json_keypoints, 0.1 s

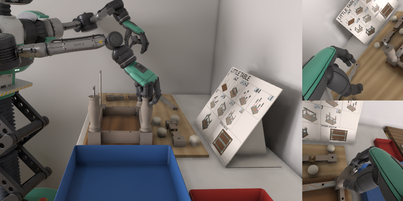R 714 -140 193, 0 26 -97, 98 -18 -5, 30, tips 16 21 126, 20 67 126, 4 65 125, -10 40 66, -21 39 60. L 545 249 308, 1 1 -100, -100 0 -1, 54, tips 15 -12 125, 23 -81 126, 6 -81 126, -10 -40 66, -22 -39 60. Base. Camera 951 -1060 459, -23 93 -27, 97 25 4
{"right": {"points": [714.4, -170.4, 309.0, 689.6, -135.2, 194.2, 739.1, -144.1, 191.8], "thumb": [15.8, 20.6, 126.1], "index": [20.2, 67.2, 125.7], "middle": [4.3, 64.8, 125.4], "ring": [-9.7, 40.2, 65.6], "little": [-20.7, 39.0, 59.6]}, "left": {"points": [544.3, 248.4, 428.3, 508.1, 249.4, 308.1, 582.1, 249.5, 308.6], "thumb": [15.1, -12.1, 124.6], "index": [23.2, -81.4, 125.6], "middle": [6.1, -80.9, 125.6], "ring": [-9.6, -40.2, 66.0], "little": [-21.5, -39.2, 59.6]}, "base": [0.0, 0.0, 0.000]}

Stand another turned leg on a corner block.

{"right": {"points": [711.0, -180.0, 327.8, 681.8, -145.0, 212.9, 739.7, -155.4, 210.1], "thumb": [15.8, 15.6, 125.1], "index": [20.2, 73.2, 125.7], "middle": [4.3, 70.8, 125.4], "ring": [-9.7, 40.3, 65.5], "little": [-20.6, 39.1, 60.1]}, "left": {"points": [518.5, 208.8, 428.9, 482.0, 209.5, 308.8, 555.8, 209.5, 309.0], "thumb": [15.2, -11.9, 124.7], "index": [23.2, -81.2, 125.6], "middle": [5.5, -81.5, 125.6], "ring": [-9.7, -39.6, 66.0], "little": [-20.5, -39.3, 59.6]}, "base": [0.0, 0.1, 0.000]}
